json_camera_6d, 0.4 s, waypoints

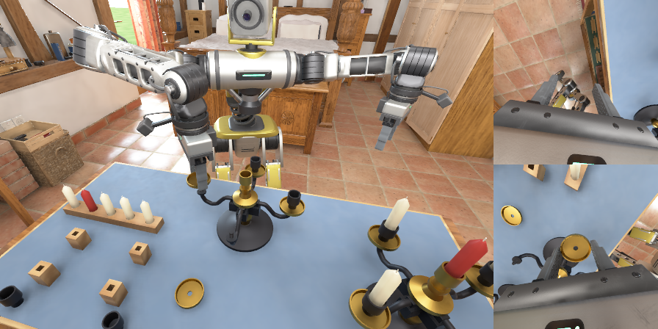R -111 27 527, -2 81 59, -43 -54 72, 55. L 391 -68 653, -1 81 59, -67 43 -60, 67. Base. Camera 488, 1 -81 -59
{"right": {"position": [-0.111, 0.027, 0.527], "rotation": [-0.903, 0.240, -0.356, -0.429, -0.540, 0.724], "gripper": 0.055}, "left": {"position": [0.391, -0.068, 0.653], "rotation": [0.742, 0.403, -0.536, -0.670, 0.430, -0.605], "gripper": 0.067}, "base": [0.000, 0.000, 0.000]}

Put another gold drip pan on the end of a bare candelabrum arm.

{"right": {"position": [-0.108, 0.040, 0.533], "rotation": [-0.903, 0.241, -0.356, -0.430, -0.537, 0.726], "gripper": 0.045}, "left": {"position": [0.391, -0.068, 0.653], "rotation": [0.738, 0.408, -0.538, -0.675, 0.429, -0.600], "gripper": 0.067}, "base": [0.000, 0.000, 0.000]}
